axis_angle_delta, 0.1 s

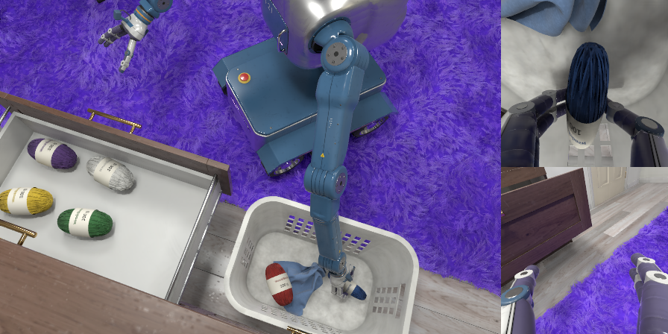R 627 -231 480, 85 20 -48, 14 -98 -16, 126, tips 0 -75 146, 12 74 147, -12 74 147. L 212 739 53, -22 42 -88, -87 -49 -1, 38, tips 0 28 144, 12 -27 145, -12 -28 146. Camera 574 670 1512, -16 -32 -93, -90 44 0

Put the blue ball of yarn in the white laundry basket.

right position: 0.0 0.0 0.0; rotation: 0.11 -0.96 -0.25 0.1
left position: -0.8 0.1 -1.0; rotation: 0.33 -0.74 0.59 1.6; gripper: 2.3; thumb: 0.0 -2.6 -1.0; index: 0.0 2.2 -0.7; middle: 0.0 2.2 -0.8
